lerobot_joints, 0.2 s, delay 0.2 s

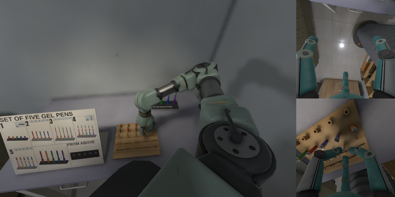R joints 79 65 -106 125 96 -86 -85, 361 -315 79, 0 0 -100, -99 12 0, 20, tips 0 -18 146, 15 9 147, -16 9 147. L joints 110 58 -82 126 -114 131 -67, 359 269 369, 0 0 -100, 0 -100 0, 142, tips 0 82 147, 71 -41 147, -71 -41 147. Torso joints 377. Base. Head -45 42. Camera 84 -59 668, 52 -52 -67, -71 -71 0
{"right_j1.pos": 79.5, "right_j2.pos": 65.1, "right_j3.pos": -105.6, "right_j4.pos": 125.0, "right_j5.pos": 96.0, "right_j6.pos": -85.9, "right_j7.pos": -84.9, "right_grip.pos": 14, "right_thumb_x.pos": 0.0, "right_thumb_y.pos": -17.6, "right_thumb_z.pos": 146.5, "right_index_x.pos": 15.4, "right_index_y.pos": 9.1, "right_index_z.pos": 146.6, "right_middle_x.pos": -15.6, "right_middle_y.pos": 8.8, "right_middle_z.pos": 146.6, "left_j1.pos": 109.9, "left_j2.pos": 58.3, "left_j3.pos": -81.5, "left_j4.pos": 126.0, "left_j5.pos": -114.1, "left_j6.pos": 131.0, "left_j7.pos": -66.6, "left_grip.pos": 100, "left_thumb_x.pos": 0.0, "left_thumb_y.pos": 82.0, "left_thumb_z.pos": 146.6, "left_index_x.pos": 71.1, "left_index_y.pos": -41.0, "left_index_z.pos": 146.5, "left_middle_x.pos": -71.1, "left_middle_y.pos": -41.0, "left_middle_z.pos": 146.5, "t1.pos": 376.7, "forward.pos": 0.0, "left.pos": 0.0, "turn_left.pos": 0.0, "pan.pos": -44.8, "tilt.pos": 42.1}

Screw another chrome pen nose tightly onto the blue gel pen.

{"right_j1.pos": 76.0, "right_j2.pos": 62.8, "right_j3.pos": -107.7, "right_j4.pos": 121.5, "right_j5.pos": 90.4, "right_j6.pos": -80.9, "right_j7.pos": -86.1, "right_grip.pos": 14, "right_thumb_x.pos": 0.0, "right_thumb_y.pos": -18.1, "right_thumb_z.pos": 146.3, "right_index_x.pos": 15.7, "right_index_y.pos": 8.9, "right_index_z.pos": 146.6, "right_middle_x.pos": -15.7, "right_middle_y.pos": 8.8, "right_middle_z.pos": 146.6, "left_j1.pos": 109.8, "left_j2.pos": 58.3, "left_j3.pos": -81.5, "left_j4.pos": 126.0, "left_j5.pos": -114.1, "left_j6.pos": 130.9, "left_j7.pos": -66.6, "left_grip.pos": 100, "left_thumb_x.pos": 0.0, "left_thumb_y.pos": 82.0, "left_thumb_z.pos": 146.6, "left_index_x.pos": 71.1, "left_index_y.pos": -41.1, "left_index_z.pos": 146.5, "left_middle_x.pos": -71.1, "left_middle_y.pos": -41.0, "left_middle_z.pos": 146.5, "t1.pos": 377.2, "forward.pos": 0.0, "left.pos": 0.0, "turn_left.pos": 0.0, "pan.pos": -44.8, "tilt.pos": 42.1}
